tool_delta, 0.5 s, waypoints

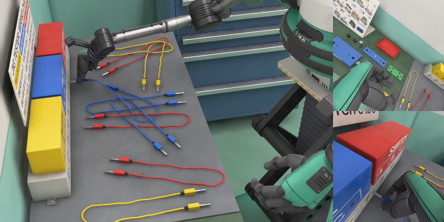R -326 892 1306, -33 93 -16, -33 4 94, 2, tips 16 34 124, 16 58 125, 6 45 62, -10 43 56, -22 42 51. L 157 621 582, -47 57 68, 57 -40 72, 25, tips 15 -26 124, 21 -67 126, 4 -67 125, -12 -68 122, -27 -69 109. Base. Camera 939, -2 62 78, 100 3 0

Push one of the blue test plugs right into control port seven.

R511502504500500500498t501518494i503485494m500500500r500500500l501499501 L500500499500500500501t500500500i500500500m500500500r500500500l500500500 B500500500
